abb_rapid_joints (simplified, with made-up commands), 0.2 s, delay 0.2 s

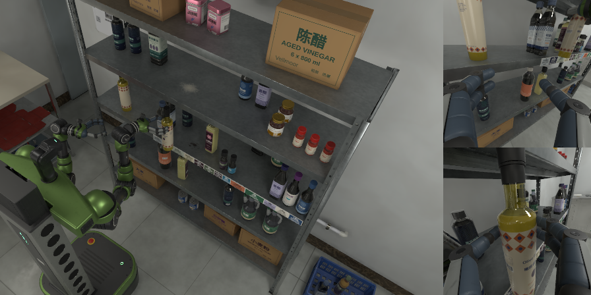R joints -29 51 122 -40 -85 94, 623 -157 1138, 63 -77 0, -77 -63 1, 51, tips 0 -33 144, 12 35 146, -12 35 146. L joints 33 24 136 105 -99 73, 513 223 976, 83 -56 -8, -56 -83 0, 74, tips 0 46 146, 12 -45 147, -12 -45 147. Torso joints 272. Base. Camera -388 -1023 2442, 60 31 -74, 53 -84 8
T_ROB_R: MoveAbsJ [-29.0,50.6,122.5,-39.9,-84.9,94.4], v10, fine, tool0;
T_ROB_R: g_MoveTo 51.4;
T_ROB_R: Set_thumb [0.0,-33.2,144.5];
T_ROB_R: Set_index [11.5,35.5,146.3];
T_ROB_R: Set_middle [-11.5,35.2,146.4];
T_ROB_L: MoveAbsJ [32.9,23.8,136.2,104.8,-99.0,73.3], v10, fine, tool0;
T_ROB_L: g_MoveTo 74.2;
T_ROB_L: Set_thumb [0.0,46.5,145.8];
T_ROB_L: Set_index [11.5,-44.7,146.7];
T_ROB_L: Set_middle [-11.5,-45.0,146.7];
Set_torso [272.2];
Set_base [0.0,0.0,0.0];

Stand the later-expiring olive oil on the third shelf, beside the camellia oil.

T_ROB_R: MoveAbsJ [-20.0,52.0,116.4,-31.4,-79.8,96.0], v200, fine, tool0;
T_ROB_R: g_MoveTo 36.9;
T_ROB_R: Set_thumb [0.0,4.8,129.4];
T_ROB_R: Set_index [11.5,1.5,135.3];
T_ROB_R: Set_middle [-11.5,1.3,135.5];
T_ROB_L: MoveAbsJ [33.0,23.8,136.2,105.0,-99.0,73.3], v10, fine, tool0;
T_ROB_L: g_MoveTo 74.6;
T_ROB_L: Set_thumb [0.0,46.9,145.3];
Set_base [0.1,-0.2,0.0];
